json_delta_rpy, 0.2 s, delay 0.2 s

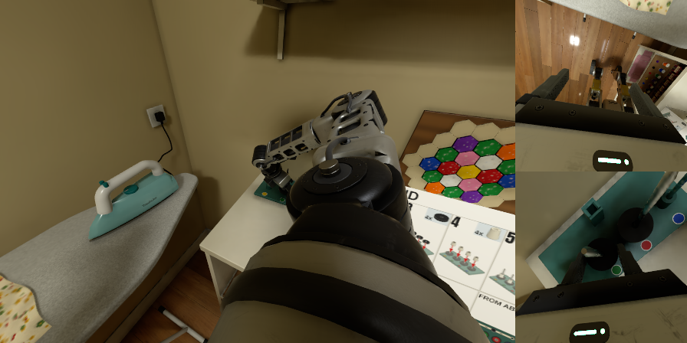R 213 -654 50, -29 -46 -84, -85 53 0, 56. L 339 148 309, 0 0 -100, 0 -100 0, 110. Base. Head -66 35. Camera 76 -80 537, 33 -74 -58, -91 -41 0

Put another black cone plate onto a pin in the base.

{"right": {"position": {"x": 0.1, "y": 0.0, "z": 1.9}, "grip": 0.65}}
